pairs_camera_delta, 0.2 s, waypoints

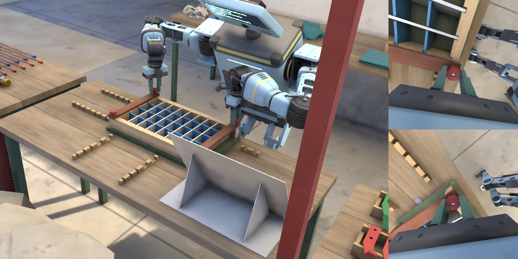R -188 -189 2014, -5 86 51, 85 -23 47, 29. L 174 -41 1804, -5 86 51, 54 -41 73, 30. Base. Camera 960, 5 -86 -51

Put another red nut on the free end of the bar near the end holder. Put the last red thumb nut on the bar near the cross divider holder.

R: position x=+0 y=+0 z=+0 grip=+15 | L: position x=+0 y=+1 z=+1 rotation rx=+0.1 ry=+0.1 rz=+0.0 grip=+14
